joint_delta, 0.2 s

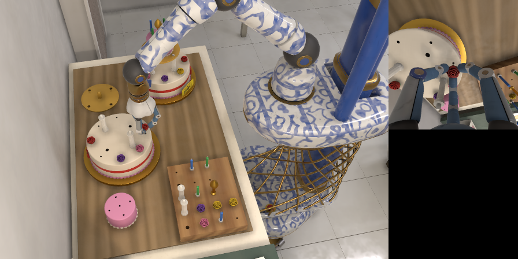R joints 9 43 19 89 -17 51 -112, 578 38 143, 0 0 -100, -62 78 0, 21, tips 0 -19 146, 16 9 146, -16 9 146. Torso joints 533. Base. Camera 580 899 1217, -12 -60 -79, -98 19 0

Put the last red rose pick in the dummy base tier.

R500507501501495493493485t500508496i491494496m510493495 B500500500
